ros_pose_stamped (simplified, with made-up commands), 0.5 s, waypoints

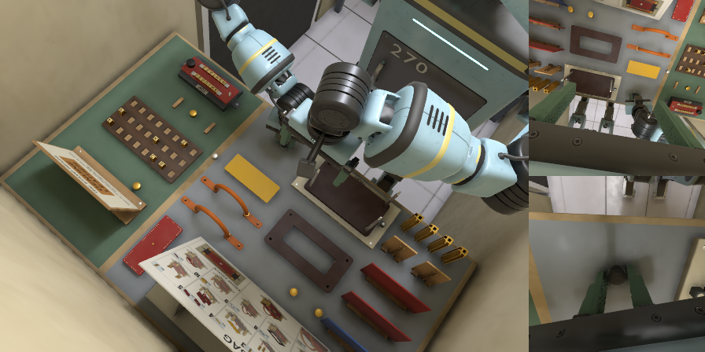R 289 -195 15, 0 1 -100, -26 96 1, 29. L 459 -60 399, 0 0 -100, 0 -100 0, 110. Base. Camera 796 26 1115, -33 -17 -93, -63 77 9
right_pose: {position: {x: 0.2892, y: -0.1951, z: 0.0151}, orientation: {x: -0.133, y: 0.991, z: 0.003, w: 0.002}}
right_gripper: {position: 0.0286}
left_pose: {position: {x: 0.4588, y: -0.0604, z: 0.3986}, orientation: {x: 1.000, y: 0.001, z: 0.000, w: 0.000}}
left_gripper: {position: 0.1100}
base: {forward: 0.0000, left: 0.0000, turn_left: 0.000}

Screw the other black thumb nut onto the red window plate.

right_pose: {position: {x: 0.2889, y: -0.1955, z: 0.0292}, orientation: {x: -0.133, y: 0.991, z: 0.003, w: 0.003}}
right_gripper: {position: 0.0000}
left_pose: {position: {x: 0.4589, y: -0.0604, z: 0.3987}, orientation: {x: 1.000, y: 0.001, z: 0.000, w: 0.000}}
